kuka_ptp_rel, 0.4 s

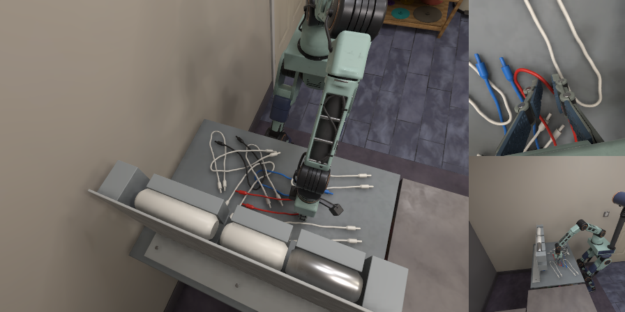R joints -23 53 -14 88 17 40 87, 571 133 34, 1 0 -100, 100 8 1, 20. Torso joints 356. Base. Camera 858 149 948, -38 -30 -87, -40 90 -14

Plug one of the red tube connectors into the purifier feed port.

PTP_REL {A1 -0.62, A2 -3.42, A3 -0.90, A4 0.63, A5 -0.67, A6 2.83, A7 0.45}
